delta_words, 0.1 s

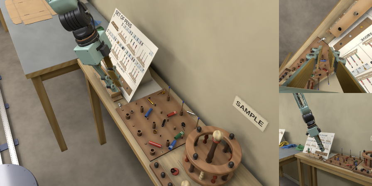R -107 748 794, 36 93 -5, 42 -11 90, 23. Camera 869, 0 71 71, 100 0 0

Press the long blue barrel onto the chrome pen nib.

R right 12 down 1 near 5 tipaway 3 cw 7 tipleft 1
